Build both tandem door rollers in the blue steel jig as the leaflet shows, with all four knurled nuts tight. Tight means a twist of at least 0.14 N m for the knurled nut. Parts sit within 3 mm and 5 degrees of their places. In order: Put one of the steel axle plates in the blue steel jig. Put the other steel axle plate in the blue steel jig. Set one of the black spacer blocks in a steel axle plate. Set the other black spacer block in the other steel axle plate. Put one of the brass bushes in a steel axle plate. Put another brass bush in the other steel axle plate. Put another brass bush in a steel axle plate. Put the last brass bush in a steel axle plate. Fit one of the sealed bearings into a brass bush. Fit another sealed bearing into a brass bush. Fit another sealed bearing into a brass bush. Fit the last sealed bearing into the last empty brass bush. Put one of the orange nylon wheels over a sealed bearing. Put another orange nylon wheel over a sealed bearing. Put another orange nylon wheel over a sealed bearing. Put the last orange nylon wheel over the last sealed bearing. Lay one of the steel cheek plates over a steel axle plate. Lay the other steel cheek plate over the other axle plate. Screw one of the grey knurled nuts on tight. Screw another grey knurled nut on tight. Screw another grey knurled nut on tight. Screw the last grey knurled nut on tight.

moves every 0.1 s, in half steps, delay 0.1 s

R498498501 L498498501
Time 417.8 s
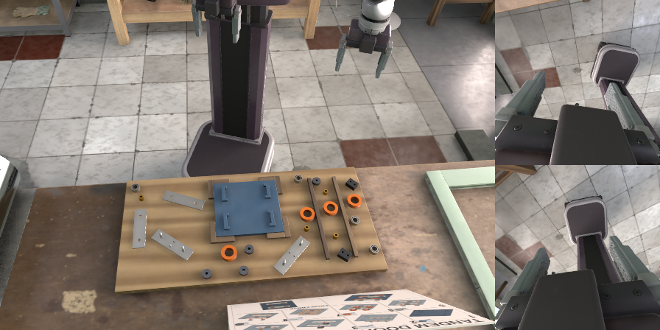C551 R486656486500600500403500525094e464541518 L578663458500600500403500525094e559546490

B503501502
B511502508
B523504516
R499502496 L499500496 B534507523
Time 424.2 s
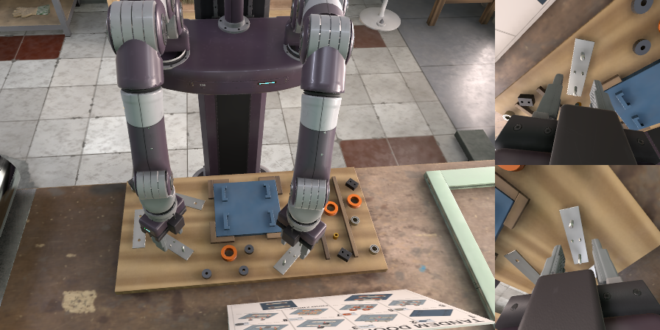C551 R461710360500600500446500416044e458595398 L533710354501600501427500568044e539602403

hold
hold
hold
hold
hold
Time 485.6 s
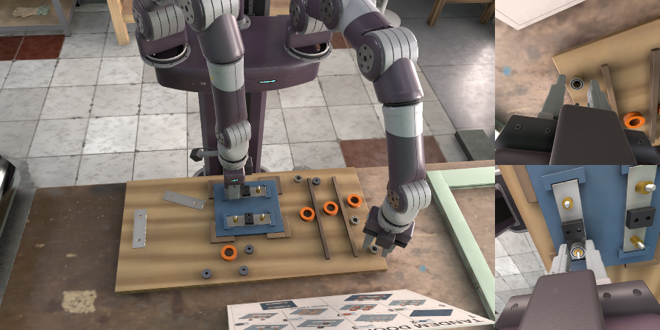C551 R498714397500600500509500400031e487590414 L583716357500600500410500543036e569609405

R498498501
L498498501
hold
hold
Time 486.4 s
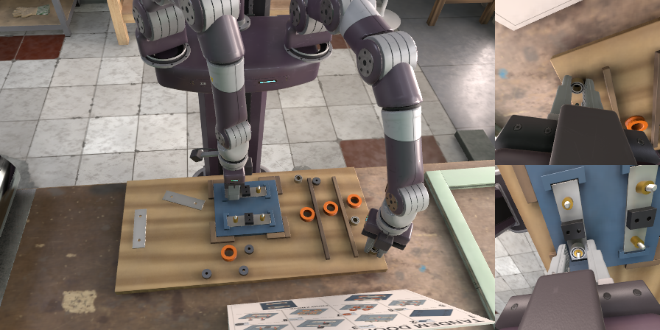C551 R498714397500600500509500400030e487591414 L583718357500600500410500543020e569611404

hold
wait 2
R500478502 L498474501
R497456497500502500500 L493448503500502500500
R481450477500514500500 L471434510500508498500
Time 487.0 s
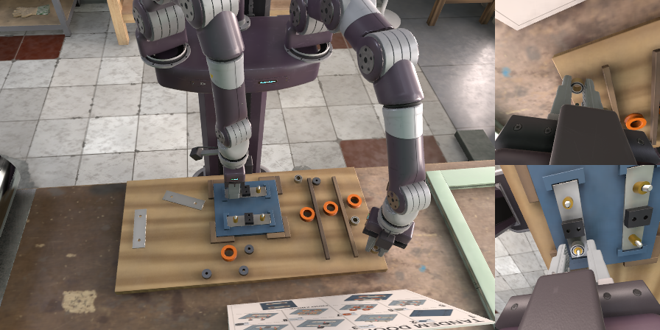C551 R498711397500600500509500400030e486589415 L583714356500600500410500543020e569609405

R463458455500530500522 L443434516499518496500
R449474435500546500500 L417456520497528493500
R441490425500558500500 L402484524497534493500
R440500420500562500500 L395498527497538495500
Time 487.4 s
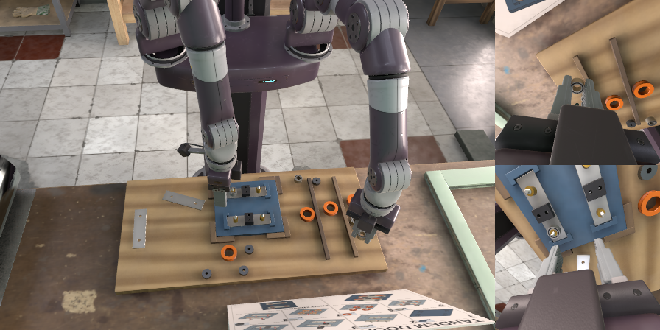C551 R490704386500600500483500401052e478583413 L570703360504600497418505556020e561596408

R441500419500562502500 L395498527495538495500
R442500421500562502500 L395498527495538495500
R440500420498562501500 L395498527495538497500
R440500420498562501500 L394498525493540496500
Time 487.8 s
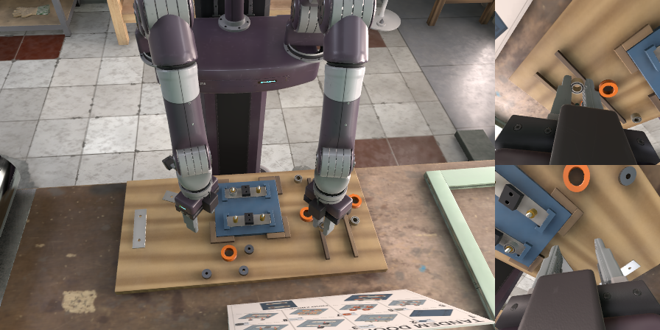C551 R477704368500600501440501420052e469588405 L548703365507599492437511577020e547591411

R444500423498560501500 L394500525493540496500
R455500438498548501500 L393500527492538498500
R469500458500534502500 L395500527492538498500
R484498480498518500500 L395498527492538498500
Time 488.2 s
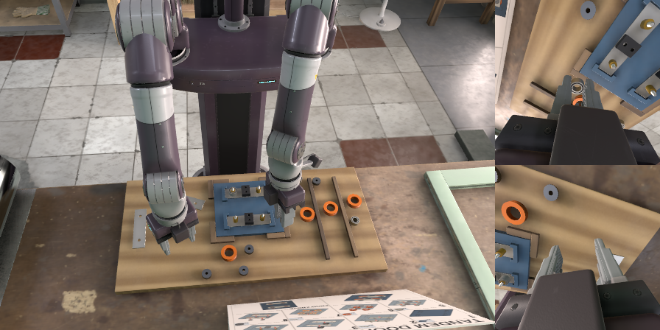C551 R467704353500600500414500449052e461594399 L525703370507598484462518591020e533588416

L395500527494538499500
L404500525494536501500
L419504522494530501500
L447514514496518501500
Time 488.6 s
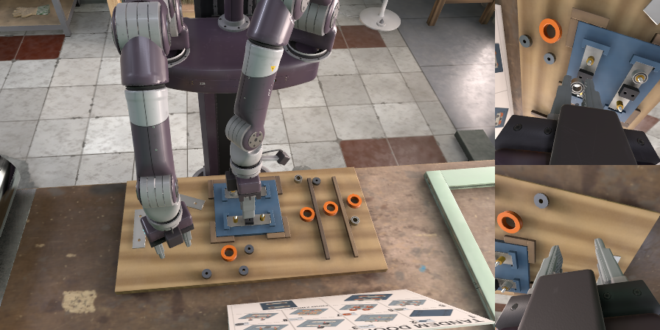C551 R465704352501600500412500453052e460595398 L504703375504597477488523596020e520589421

L473526508
L491520504
R502498500 L498506501
hold
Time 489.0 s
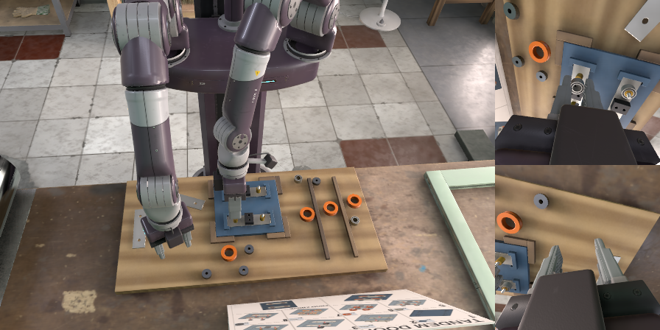C551 R465704351500600500412500453052e460595398 L498707377502597476492524597020e515592422

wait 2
L501500502
R504498501
hold
R503498503
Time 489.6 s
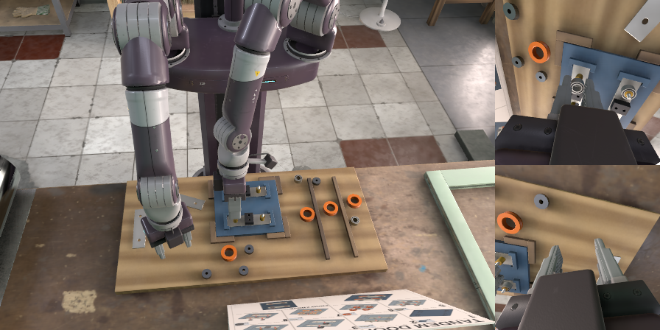C551 R465704351500600500412500453052e460595398 L498708377502597476492524597020e515592422

hold
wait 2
L501500502
L501506502
L501510502
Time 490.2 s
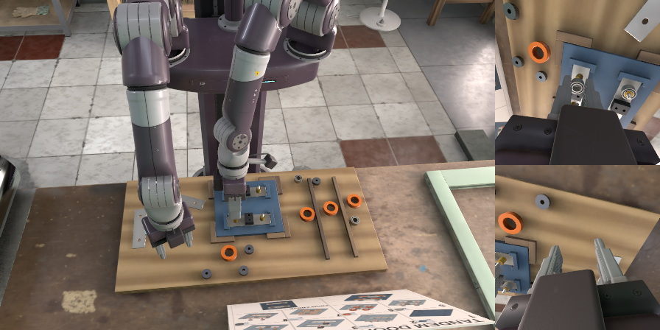C551 R466704351500600500412500453052e460595398 L498708377502597476492524597020e515592422

L500510502
L500508500
L500506500
L501506502
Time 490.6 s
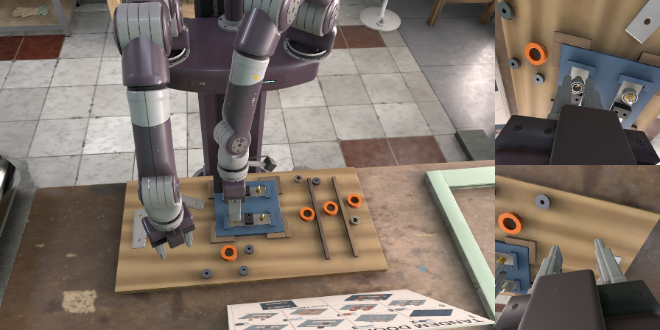C551 R466704351500600500412500453052e460595398 L498710377502597476492524597020e515595421

L501504502
L504502501
L502502499502500500500
L500502498504500501500
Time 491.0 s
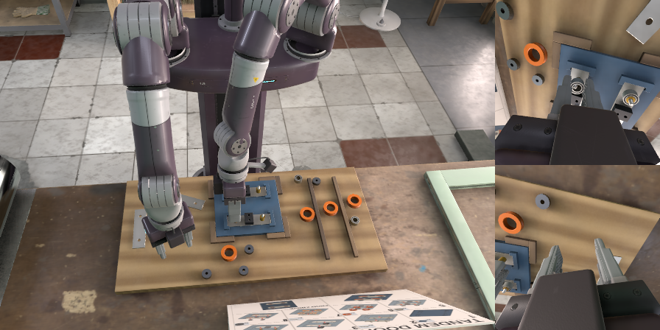C551 R466704351500600500412500453052e460595398 L498711376502597476492524597020e515595421

L502502499510500500500
L505502497520500503500
L505504497526500502500
L502504499528500502500
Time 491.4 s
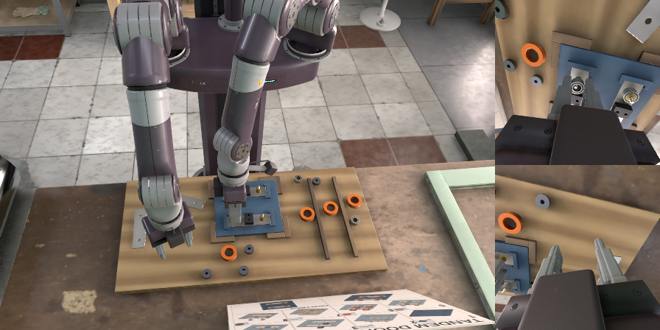C551 R466704351500600500412500453052e460595398 L498711376502599484492516598020e515595417

L500502500520500503500
L500502502510500502500
L501506502
L501510502
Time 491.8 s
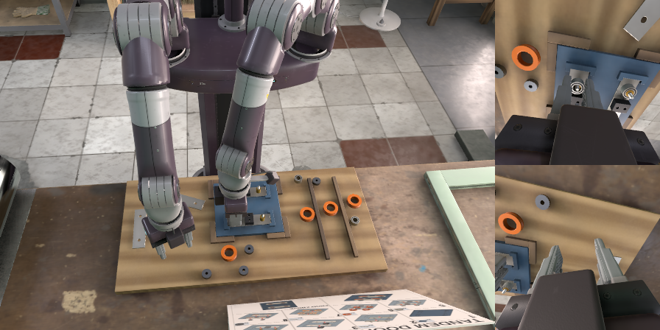C551 R466704351500600500412500453052e460595398 L498712376500600500492500600020e516598412

L501512502
L500506502
hold
hold
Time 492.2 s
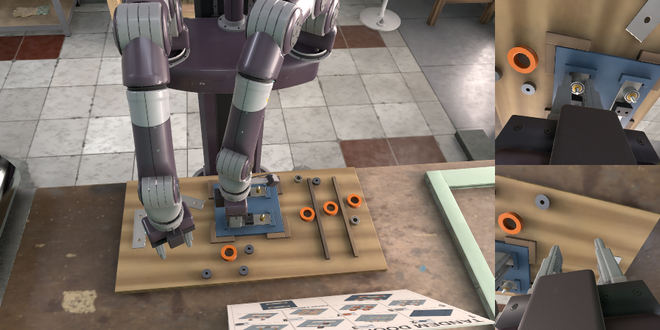C551 R466704351500600500412500453052e460595398 L498714376500600500492500600020e516600412

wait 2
L501500502
L503500503
hold
L503500503
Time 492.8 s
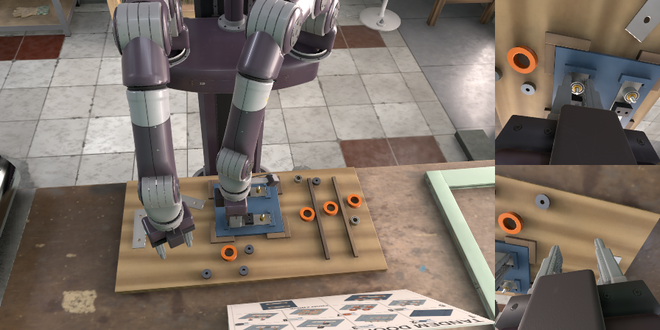C551 R466704351500600500412500453052e460595398 L498714376500600500492500600020e516600412

hold
hold
L501500502500500500510
hold
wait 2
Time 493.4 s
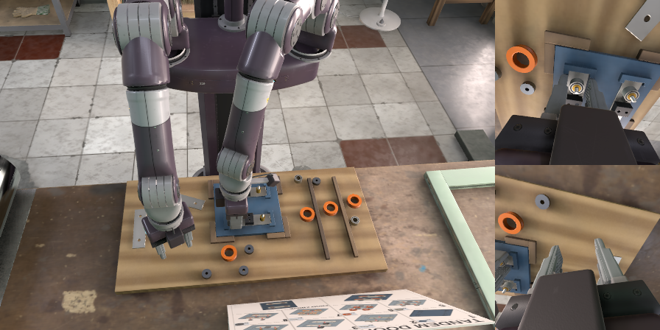C551 R466704351500600500412500453052e460595398 L498715376500600500492500600030e516600412

L501494502
L501472502
L510450502
L545450502
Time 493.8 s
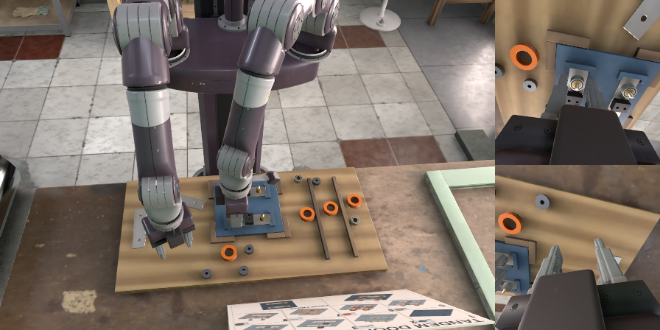C551 R466704351500600500412500453052e460595398 L498711376500600500492500600030e516598412

L583464503500500500506
L606482504
L612494503
L616498504
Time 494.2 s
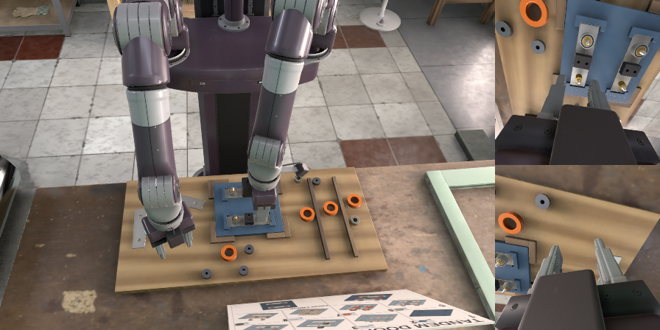C551 R466704351501600500412500453052e460595398 L516705376499600500492500600036e526590414

L616498504
L614500506500498498500
L614500506
L616502502500500498500
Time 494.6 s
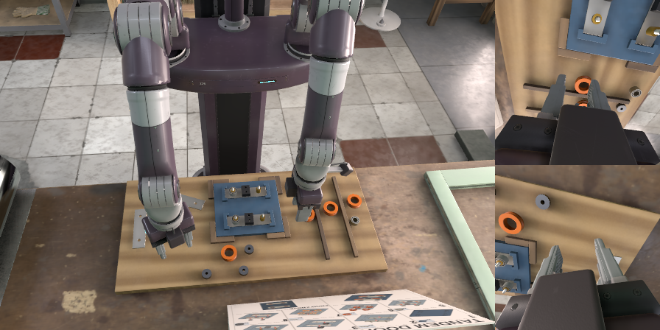C551 R466704351500600500412500453052e460595398 L541705376499600500492500600036e542587413

L616508502
L610522503
L602536503
L581538504
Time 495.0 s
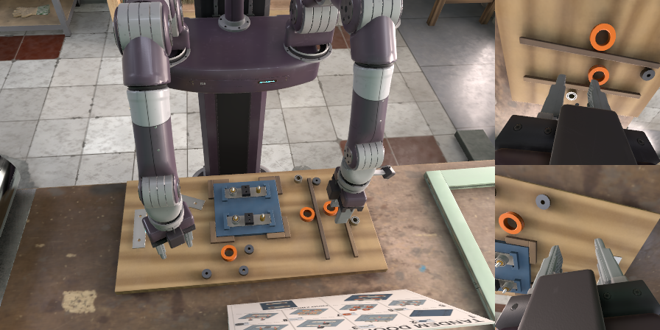C551 R466704351500600500412500453052e460595398 L565708376499600500492500600036e557590412

L556534505
L528520502
hold
hold
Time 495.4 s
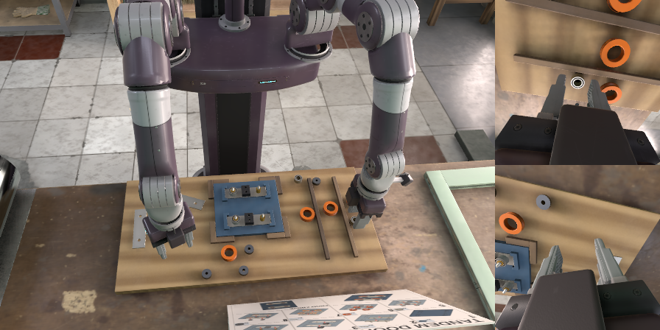C551 R466704351500600500412500453052e460595398 L575714377499600500492500600036e566596410

L500498502
L500500502
Re500502500 L500512502e503508488
L499522504
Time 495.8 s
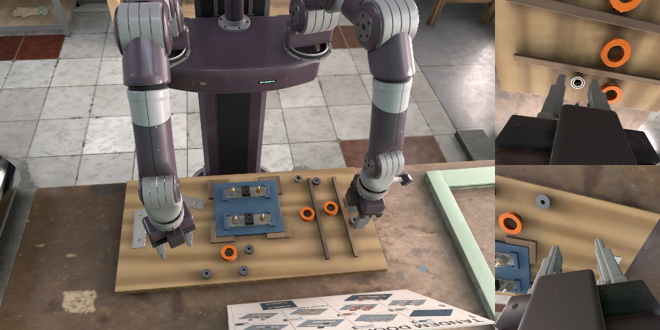C551 R466704351500600500412500453052e460595398 L575715377500600500492500600036e566596410

L499516504
L499506504
hold
hold
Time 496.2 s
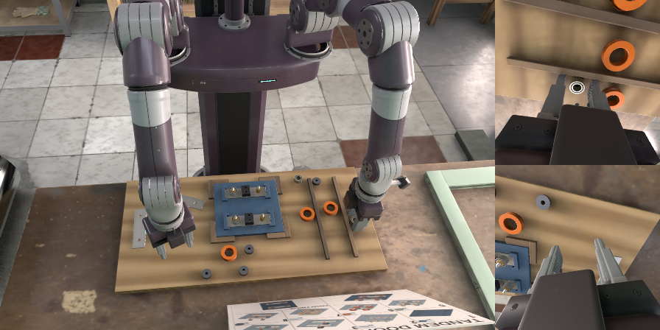C551 R466704351500600500412500453052e460595398 L575718377500600500492500600036e567599408

hold
L500498500500500500464
hold
hold
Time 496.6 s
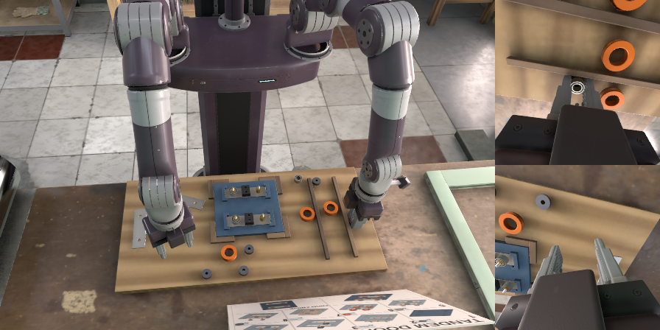C551 R466704351500600500412500453052e460595398 L575718377500600500492500600021e567599408

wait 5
L497498503
hold
L498496501
hold
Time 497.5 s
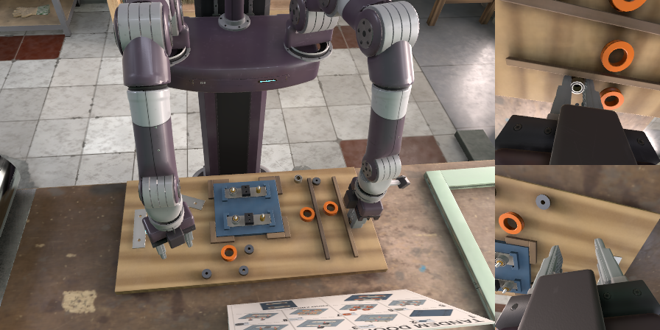C551 R466704351500600500412500453052e460595398 L575718377500600500492500600021e566599408

hold
L500478502
L496454501
L477436501502500500500
